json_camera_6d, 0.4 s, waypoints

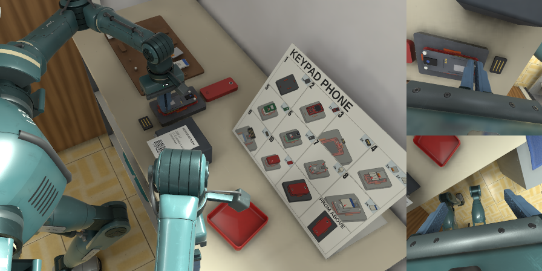R -29 174 646, 0 60 80, 21 78 -58, 110. L -109 -85 1044, 0 60 80, -87 39 -29, 5. Base. Camera 841, 0 -60 -80
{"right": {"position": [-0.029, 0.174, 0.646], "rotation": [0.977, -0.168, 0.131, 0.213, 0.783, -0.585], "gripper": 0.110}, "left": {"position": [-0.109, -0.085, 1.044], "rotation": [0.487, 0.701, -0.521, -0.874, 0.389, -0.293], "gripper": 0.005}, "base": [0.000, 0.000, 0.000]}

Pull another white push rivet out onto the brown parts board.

{"right": {"position": [-0.029, 0.174, 0.646], "rotation": [0.977, -0.168, 0.130, 0.213, 0.783, -0.584], "gripper": 0.110}, "left": {"position": [-0.113, -0.097, 1.039], "rotation": [0.486, 0.702, -0.520, -0.874, 0.388, -0.293], "gripper": 0.000}, "base": [0.000, 0.000, 0.000]}
